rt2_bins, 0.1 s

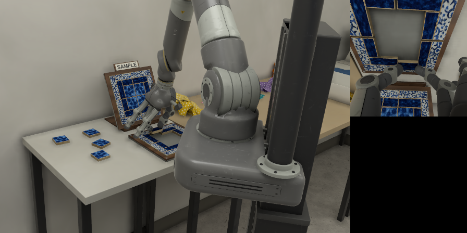R 332 -457 857, 17 -14 -97, 64 77 0, 26, tips 0 -25 175, 30 113 166, 0 25 178, -30 113 166. Base. Camera 53 917 1482, 14 -91 -39, -98 -17 6

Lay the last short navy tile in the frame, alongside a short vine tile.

0 128 128 125 128 128 128 237 128 128 128 128 128 128 128 128 128 128 128 128 128 128 128
